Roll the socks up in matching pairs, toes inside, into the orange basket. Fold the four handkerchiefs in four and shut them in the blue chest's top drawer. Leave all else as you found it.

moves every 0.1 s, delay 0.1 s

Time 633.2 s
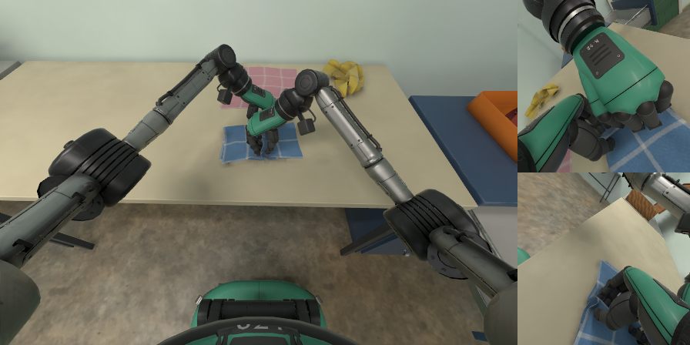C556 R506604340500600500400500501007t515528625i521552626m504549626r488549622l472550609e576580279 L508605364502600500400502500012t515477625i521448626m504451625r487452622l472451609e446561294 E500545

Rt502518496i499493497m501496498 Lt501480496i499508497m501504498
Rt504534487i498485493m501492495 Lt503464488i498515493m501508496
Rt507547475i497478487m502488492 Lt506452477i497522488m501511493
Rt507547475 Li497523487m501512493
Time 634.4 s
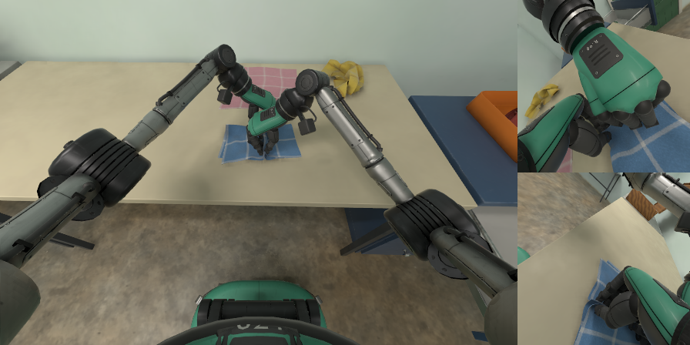C556 R506604340501600500400501501000t515533624i521548625m503548625r488547622l472549609e576580279 L508605364502600500400502500000t514464622i522451625m505451626r487453622l472451609e446561294 E500545

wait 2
R500503500 L498505500
R500498500 L498500500
R499494501499500501500 L498495501
R499490500 L498491500
R500488499 L499488500500500501500
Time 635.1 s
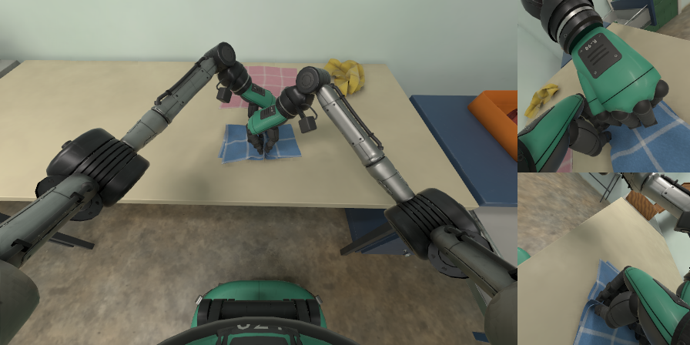C556 R506603339501600500400501501000t515533624i521548625m503548625r488547622l472549609e576580278 L508604363501600500400501500000t514464623i522451625m505451626r487453622l472451609e445561293 E500545

R500487499 L500487500
R500488500 L500488500t507460477
R500489500 L500489500
R500489500 L499489500499501500500
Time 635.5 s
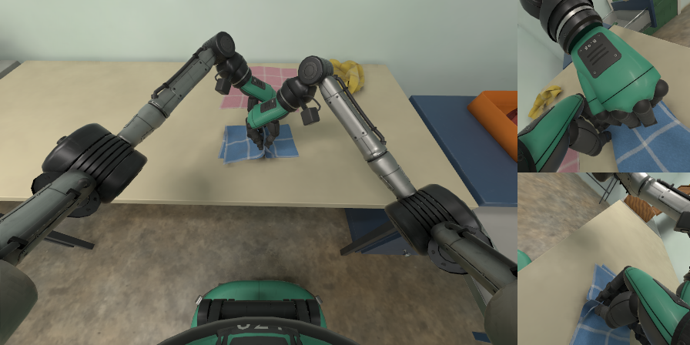C556 R506598340500600500400500501000t515533624i521548625m503548625r488547622l472549609e576578280 L508599363500600500400500500000t514464623i522451625m505451626r487453622l472451609e445559294 E500545

R500487500 L499488500
R500484499 L500485499
R500482497 L500482497
R500481496 L500480496m501516491
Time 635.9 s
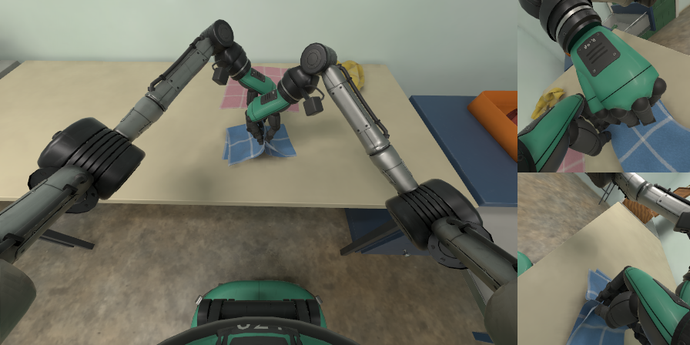C556 R506592340500600500400500501000t515533624i521548625m503548625r488547622l472549609e576576281 L508593363500600499400500501000t514463623i522451625m505450627r487453622l472451609e445557295 E500545

R500481497 L500481496
R500480497499499500500 L501481497
R500481497 L500480497i496526485
R500481497 L500480497
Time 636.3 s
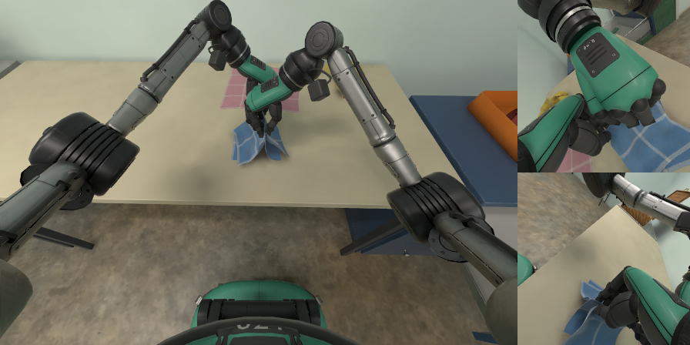C556 R506584338500600499400500500000t515533624i521548625m503548625r488547622l472549609e576574284 L508585361500600499400500501000t513464623i522451625m503451627r487453622l472451609e443555295 E500545

R500480497 L500480497
R500480496 L500480497
R500480497 L500480497
R500481497 L500481497
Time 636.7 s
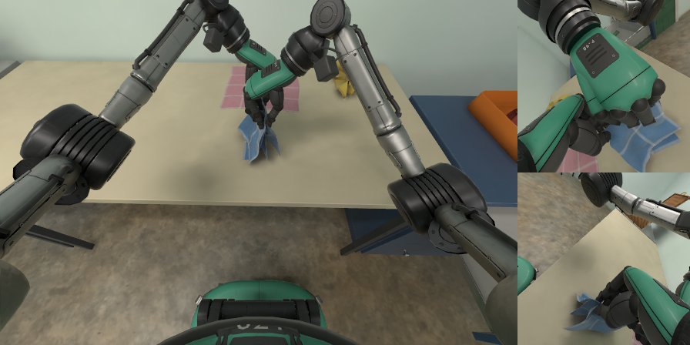C556 R506575337500600499400500500000t515533624i521548625m503548625r488547622l472549609e575571286 L508576360500600499400500501000t513463623i522451625m503451627r487453622l472451609e443552296 E500545

R499482497 L500482497
R499488498 L500488498
hold
L500500500
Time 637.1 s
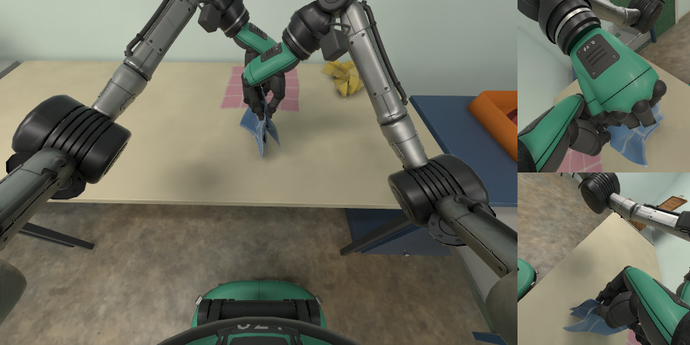C556 R506569336500600499400500500000t515533624i521548625m503548626r488547622l472549609e575568288 L508569359500600499400500501000t513463623i522451625m503451627r487453622l472451609e443550297 E500545

hold
hold
hold
Rt507545475
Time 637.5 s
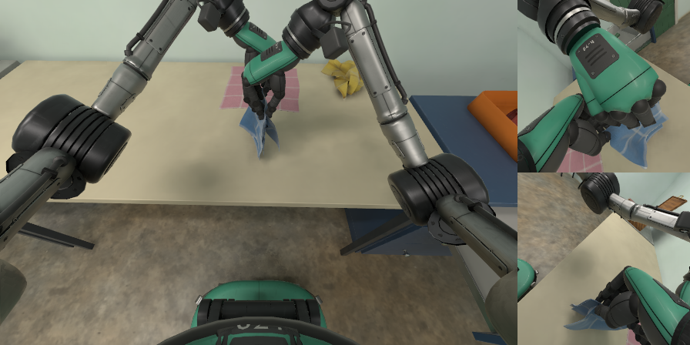C556 R506568336500600499400500500000t515533624i521548625m503548626r488547622l472549609e574568288 L508569359500600499400500501000t512463623i522451625m503450627r487453622l472451609e443550297 E500545

hold
hold
hold
hold
